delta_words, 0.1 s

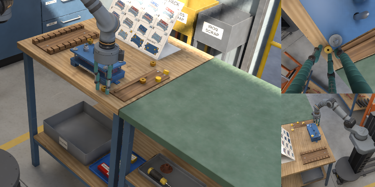R -61 933 1381, 0 100 -1, 54 1 84, 43. Base. Camera 1812, 6 57 82, 100 -10 0

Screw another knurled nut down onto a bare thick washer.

R right 0 close 25
